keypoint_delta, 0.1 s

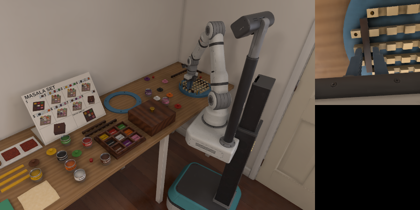R 291 949 1584, -1 100 1, 74 0 67, 19. Base. Camera 1859, 3 58 81, 100 -5 0

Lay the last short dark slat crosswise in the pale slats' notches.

R499485503494500495505500504
